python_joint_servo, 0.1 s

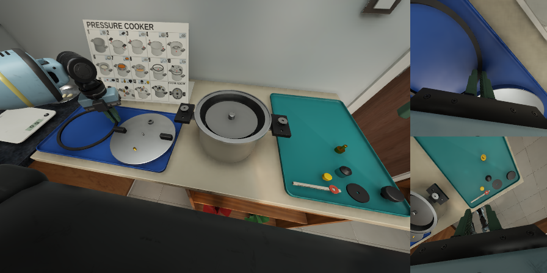R joints 147 61 -88 113 -63 110 78, 396 -304 269, 1 0 -100, -35 -94 0, 32. L joints 120 67 -102 94 92 -83 57, 499 440 18, 0 0 -100, 51 -86 0, 8. Torso joints 422. Base. Camera 178 13 422, 59 11 -80, 18 -98 0
right.servo_j([2.566, 1.057, -1.540, 1.968, -1.107, 1.926, 1.359])
right.gripper.move(0.032)
left.servo_j([2.096, 1.177, -1.775, 1.643, 1.598, -1.451, 0.990])
left.gripper.move(0.008)
torso.move(0.422)
base.move(0.000, 0.000, 0.000)

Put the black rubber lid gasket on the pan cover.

right.servo_j([2.566, 1.058, -1.540, 1.968, -1.107, 1.926, 1.359])
left.servo_j([2.117, 1.180, -1.758, 1.647, 1.608, -1.488, 0.991])
left.gripper.move(0.000)
